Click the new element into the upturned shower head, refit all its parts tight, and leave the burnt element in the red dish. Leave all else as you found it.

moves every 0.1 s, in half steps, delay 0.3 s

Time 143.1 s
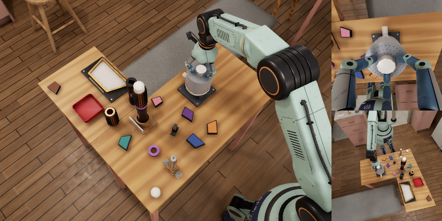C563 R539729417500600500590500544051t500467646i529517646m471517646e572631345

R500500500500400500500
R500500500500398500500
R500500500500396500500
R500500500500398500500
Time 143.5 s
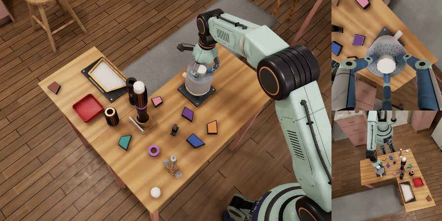C563 R539729417500600500543500590051t500466646i529517646m471517646e572631345

R500500500500398500500
R500500500500398500500
R500500500500400500500
R500500500500414500500
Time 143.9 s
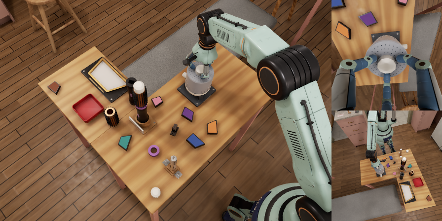C563 R539729417500600500467500594051t500466646i529517646m471517646e572631345

R500500500500434500500
R500500500500462500500
hold
hold
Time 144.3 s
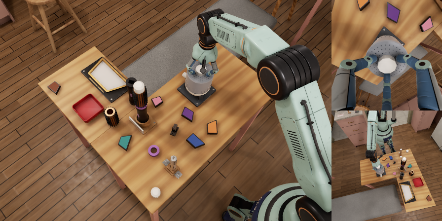C563 R539729417500600500414500552051t500466646i529517646m471517646e572631345

hold
Rt500504500i496497500m503498500
hold
Rt500504500
Rt500504500i496498500m503498500
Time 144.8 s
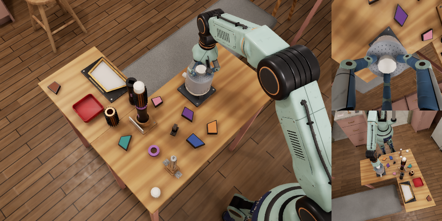C563 R539729417500600500409500542051t500466646i529517646m471517646e572631345

Rt500504500i496498500
Rt500504501i500501500m503498501
Rt500499501m503498501
Rt500501500i498499499m500499500
Rt500512495i484490493m513492494
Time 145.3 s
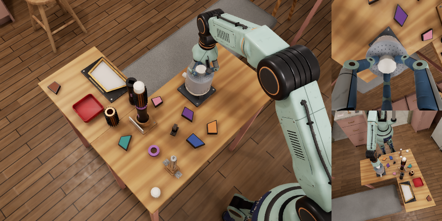C563 R539729417500600500409500542041t500472647i525515647m476514647e572631345

Rt500521491i474484487m523486488
Rt500523489i471483484m527484484
hold
R499500502500516500500m526485485
R499500502500546500500
R500500500500574500500
R500500500500592500500t500525488i469483481m529483482
